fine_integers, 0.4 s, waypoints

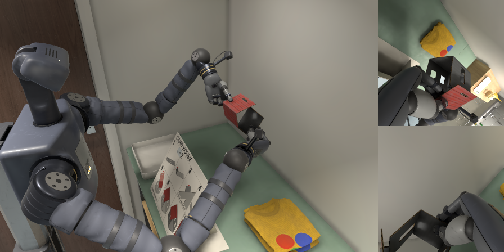R 683 45 389, 13 98 12, 87 -6 -50, 0, tips 15 40 124, 21 51 126, 4 50 125, -13 47 121, -27 49 110. L 618 107 473, 13 -99 1, -20 -2 98, 0, tips 14 -42 124, 21 -52 125, 6 -53 124, -10 -43 56, -22 -42 51. Camera 326 -862 993, 12 85 -52, 98 -18 -6
68314,4469,38913,-13712,-6753,-9525,0,1526,3987,12372,2131,5100,12574,354,5026,12506,-1291,4719,12140,-2747,4900,10958,61816,10721,47297,15658,-523,2621,0,1399,-4170,12350,2129,-5212,12509,597,-5266,12443,-1033,-4303,5584,-2191,-4189,5118

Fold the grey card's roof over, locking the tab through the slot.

68320,4489,38928,-13717,-6751,-9527,0,1732,7206,10666,1753,2252,10972,379,4810,12402,-1140,4091,11776,-2739,4894,10957,61383,10544,46956,15661,-726,2814,0,1996,-7576,10448,1940,-3472,11653,443,-3440,11307,-1007,-4247,5583,-2137,-4147,5108
